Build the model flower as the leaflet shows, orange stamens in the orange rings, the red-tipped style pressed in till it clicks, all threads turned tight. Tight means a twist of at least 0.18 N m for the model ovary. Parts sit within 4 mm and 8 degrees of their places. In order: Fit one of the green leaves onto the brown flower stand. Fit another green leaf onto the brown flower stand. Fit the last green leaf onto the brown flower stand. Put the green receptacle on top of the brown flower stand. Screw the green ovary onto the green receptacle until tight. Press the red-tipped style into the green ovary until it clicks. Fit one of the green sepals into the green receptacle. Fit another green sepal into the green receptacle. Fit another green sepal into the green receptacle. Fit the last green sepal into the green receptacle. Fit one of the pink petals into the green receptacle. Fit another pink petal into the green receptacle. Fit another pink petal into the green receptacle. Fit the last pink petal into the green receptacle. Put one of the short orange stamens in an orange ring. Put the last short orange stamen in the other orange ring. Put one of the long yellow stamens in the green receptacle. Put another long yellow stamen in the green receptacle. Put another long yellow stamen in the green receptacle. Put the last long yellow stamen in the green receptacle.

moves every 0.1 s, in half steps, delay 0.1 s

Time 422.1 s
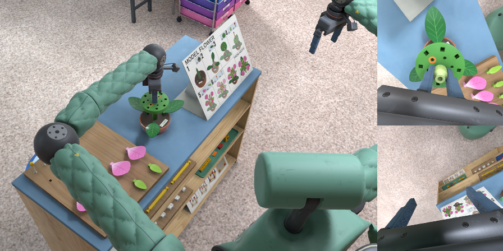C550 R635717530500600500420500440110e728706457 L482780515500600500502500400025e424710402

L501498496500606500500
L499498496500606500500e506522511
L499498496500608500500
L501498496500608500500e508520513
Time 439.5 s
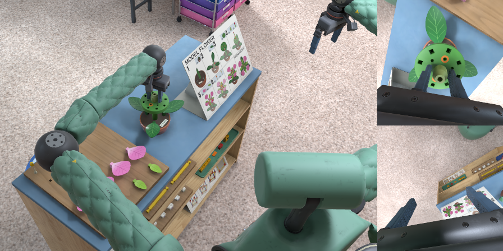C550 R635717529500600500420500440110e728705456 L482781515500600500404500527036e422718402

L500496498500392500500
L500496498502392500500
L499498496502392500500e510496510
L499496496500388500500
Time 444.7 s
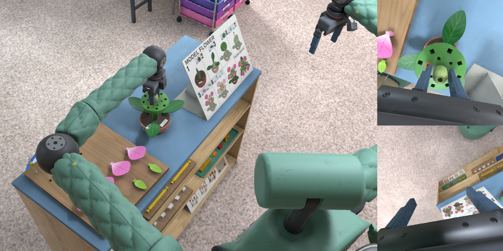C550 R635717530500600500420500440110e728706457 L482782515500600500537501593036e422722403

hold
L501492496
L499486496
L500472498
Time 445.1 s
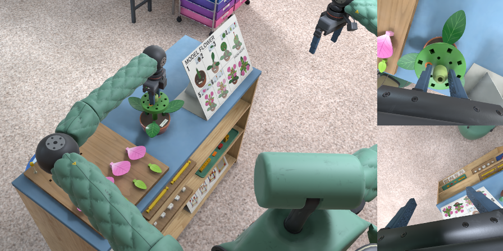C550 R635717529500600500420500440110e728706457 L482781515500600500537500593036e422722403

L500460498
L499442496500498500500
L495422495e511464506
L480408491500494500494e506456497
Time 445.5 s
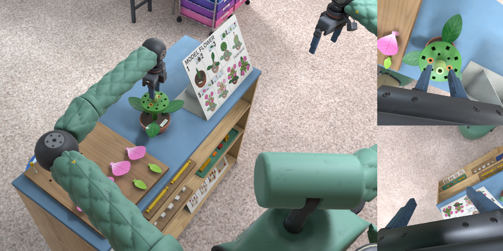C550 R635717530500600500420500440110e728706457 L482771515500600500536500593036e422718402

L455402486500486500500e498456488
L425422479500476500500e486470476
L402450475500470500500e473488464
L388488474500466500500e466506459
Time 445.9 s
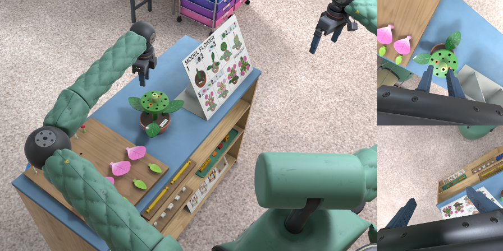C550 R635717529500600500420500440110e728706457 L470753512500600500524500597030e420708397

L389526473500464500500e467522463
L400552473500464500500e470532467
L402562475500464500500e472538468
L402566475500466500500e475540472
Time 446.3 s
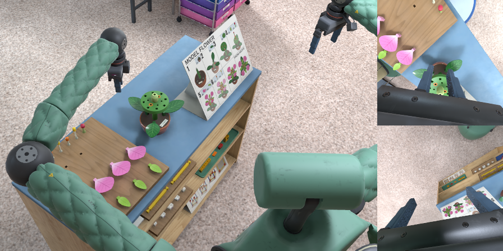C550 R634717530500600500420500440110e728705457 L446760507500600500497500600030e411711386

L404566473500466500500e477540474
L402564475500466502500e481536475
L400566475500466502500e484538480
L411568478500470500500
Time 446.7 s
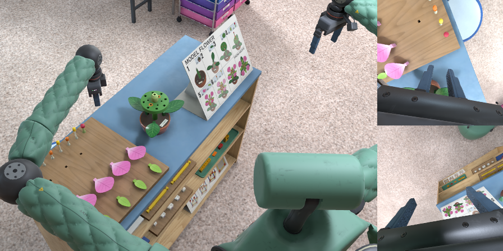C550 R635717529500600500420500440110e728706456 L425776502500600500471500596030e404718377

L423572479500476500500
L444576484500484502500
L472568491e501540506
Re491512518 L489558494502498500500e506530511
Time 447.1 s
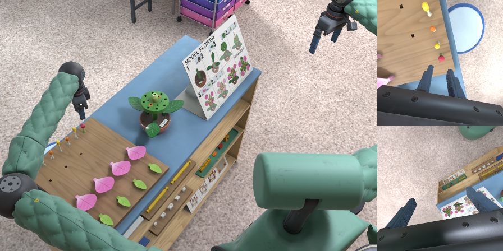C550 R634717530500600500420500440110e729705456 L410792499500600499457501590030e400727372

L497544496
L499532496
L500516498
L499510496
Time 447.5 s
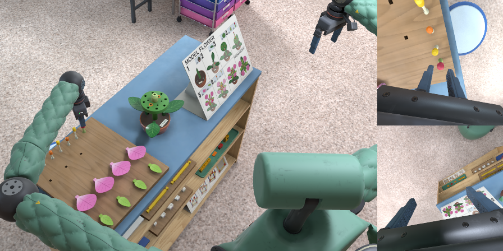C550 R635717530500600500420500440110e728705456 L409801498500600500456500590030e400732372

hold
hold
L502498498
hold
hold
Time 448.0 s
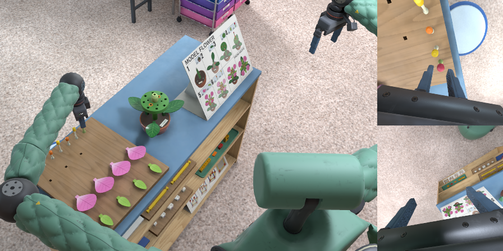C550 R635717529500600500420500440110e728705456 L409802498500600500456500590030e400733372

L498512498
L498526498
L500532498
L500526500500500502500
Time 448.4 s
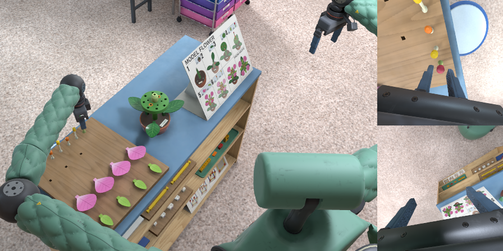C550 R635717530500600500420500440110e728705456 L409806498500600500456500590030e400734372

L500518498
L500510498
L499504496
L502502498500500500470
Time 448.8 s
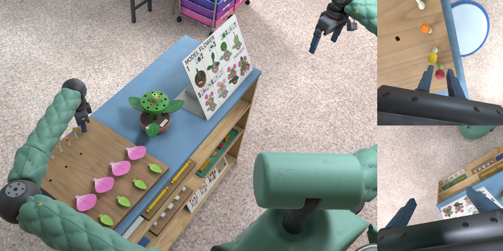C550 R635717530500600500420500440110e729705456 L409810499499600500456500590030e401737373

hold
L500498498
hold
hold
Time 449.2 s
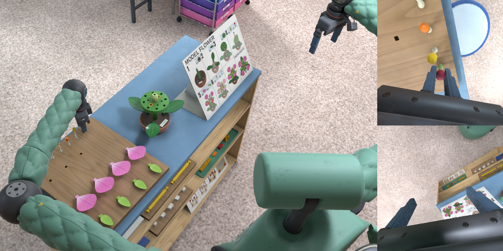C550 R635717530500600500420500440110e728705456 L409811499499600500456500590017e401737373

hold
L499494496
L499488496
L500482498e507494515
Re491514518 L500478498e507490515
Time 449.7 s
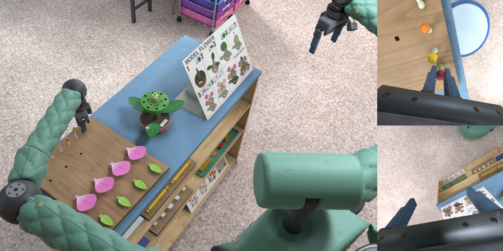C550 R635717530500600500420500440110e729705456 L409810499499600500456500590016e401737373

L499474496
L499456496
L501448496
L504420499500502500500
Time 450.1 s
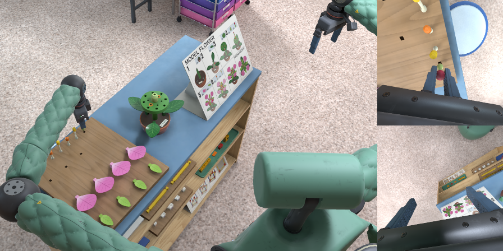C550 R635717530500600500420500440110e729705456 L409805498499600500456500590016e400733372

L512404500e509460515
L538398505500506500500e514450524
L565400513500510500500
L580408514500512500500
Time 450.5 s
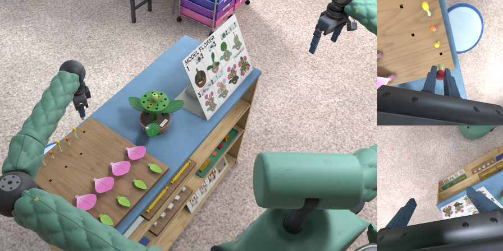C550 R634717530500600500420500440110e729705456 L413786500499600500458500591016e401724373

L586408517500516498500
L584414515500516498500e531464545
L584414517500516500500e535460547
L586410515500516500500e540456552
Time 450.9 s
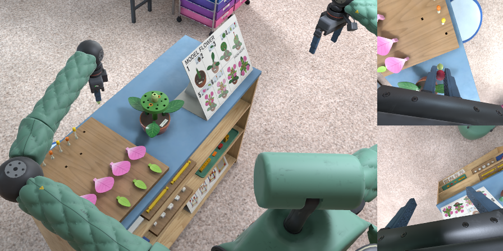C550 R635717530500600500420500440110e728705456 L431767504500600500468500595016e405715379

L586414515500516498500e542460551
L588412517500516500500
L593420518500516500500
L603446520500516500500
